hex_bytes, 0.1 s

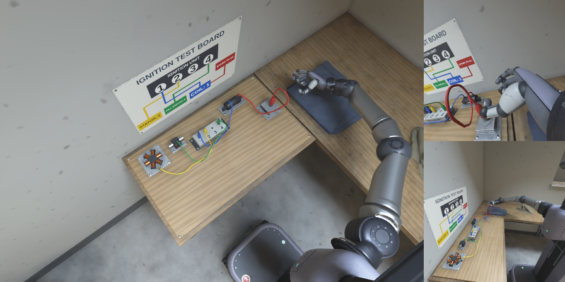R 331 859 580, -91 31 -28, -32 -9 94, 26, tips 14 13 90, 13 66 91, 5 37 63, -8 34 55. Base. Camera 1015, 1 93 37, 100 -1 0

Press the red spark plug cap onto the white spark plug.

done
